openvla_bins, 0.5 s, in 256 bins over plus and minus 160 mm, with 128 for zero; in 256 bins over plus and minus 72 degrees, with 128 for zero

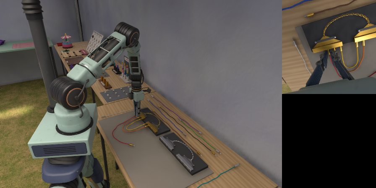R -26 133 1338, 1 88 47, 46 41 -78, 14. Base. Camera 791, -1 -88 -47

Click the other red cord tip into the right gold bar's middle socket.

128 118 120 128 129 128 30 128 128 128
